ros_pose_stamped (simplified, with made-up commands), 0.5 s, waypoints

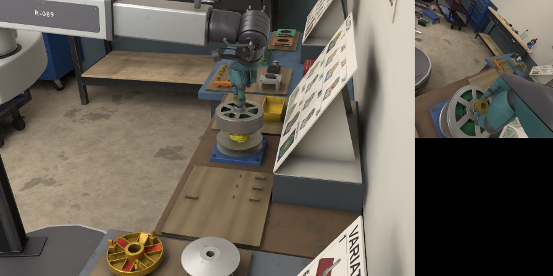R 680 -13 162, 2 -8 -100, -16 98 -8, 10, tips 15 26 122, 16 66 123, 6 34 83, -8 31 75, -17 31 66. Base. Camera 606 -1083 660, -1 87 -50, 100 -1 -4
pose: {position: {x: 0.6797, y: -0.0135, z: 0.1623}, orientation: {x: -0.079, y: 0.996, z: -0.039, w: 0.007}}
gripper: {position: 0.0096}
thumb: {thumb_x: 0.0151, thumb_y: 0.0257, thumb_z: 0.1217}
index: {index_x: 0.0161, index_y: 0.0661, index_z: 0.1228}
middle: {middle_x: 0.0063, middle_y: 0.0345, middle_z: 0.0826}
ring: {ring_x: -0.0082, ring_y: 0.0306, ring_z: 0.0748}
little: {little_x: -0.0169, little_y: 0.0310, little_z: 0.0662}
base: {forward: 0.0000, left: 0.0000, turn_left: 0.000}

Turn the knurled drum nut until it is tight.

pose: {position: {x: 0.6817, y: -0.0130, z: 0.1622}, orientation: {x: 0.375, y: 0.926, z: -0.034, w: -0.010}}
gripper: {position: 0.0000}
thumb: {thumb_x: 0.0157, thumb_y: 0.0361, thumb_z: 0.1189}
index: {index_x: 0.0162, index_y: 0.0554, index_z: 0.1207}
middle: {middle_x: 0.0073, middle_y: 0.0324, middle_z: 0.0750}
ring: {ring_x: -0.0081, ring_y: 0.0287, ring_z: 0.0675}
little: {little_x: -0.0157, little_y: 0.0303, little_z: 0.0594}
base: {forward: 0.0000, left: -0.0001, turn_left: 0.000}
